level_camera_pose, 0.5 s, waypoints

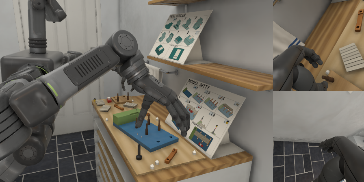R 63 241 518, 0 100 0, 97 0 -25, 96, tips 15 -12 123, 21 106 124, 4 106 125, -13 107 122, -28 104 102. L -62 433 1558, 0 100 0, -99 0 17, 40, tips 15 -19 124, 24 -74 126, 7 -75 126, -10 -40 66, -21 -39 59. Base. Camera 1295, 0 27 96, 100 0 0
R516560380500600500597500475096t500500500i500500500m500500500r500500500l500500500 L484608639500600500401500517040t500500500i500500500m500500500r500500500l500500500 B500500500

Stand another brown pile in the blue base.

L484609642500600500401500516040l501500499
